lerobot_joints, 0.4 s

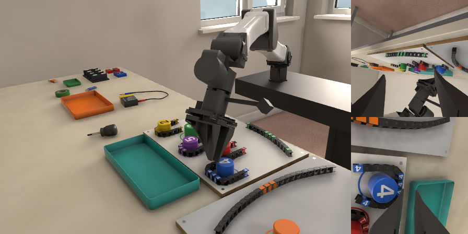R joints 27 68 33 48 94 113, 632 27 58, 49 17 -86, 87 1 50, 18. L joints 22 -40 158 11 69 2, 265 148 107, 53 -61 -59, 60 76 -25, 75. Camera 982 477 392, -46 -80 -39, -85 52 -6
{"right_j1.pos": 27.4, "right_j2.pos": 68.0, "right_j3.pos": 32.7, "right_j4.pos": 48.4, "right_j5.pos": 94.4, "right_j6.pos": 113.1, "right_grip.pos": 23, "left_j1.pos": 22.2, "left_j2.pos": -39.8, "left_j3.pos": 158.0, "left_j4.pos": 11.1, "left_j5.pos": 68.7, "left_j6.pos": 1.5, "left_grip.pos": 100}

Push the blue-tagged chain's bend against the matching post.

{"right_j1.pos": 30.2, "right_j2.pos": 63.5, "right_j3.pos": 41.8, "right_j4.pos": 33.6, "right_j5.pos": 105.5, "right_j6.pos": 87.1, "right_grip.pos": 23, "left_j1.pos": 22.2, "left_j2.pos": -39.8, "left_j3.pos": 158.0, "left_j4.pos": 11.1, "left_j5.pos": 68.7, "left_j6.pos": 1.5, "left_grip.pos": 100}
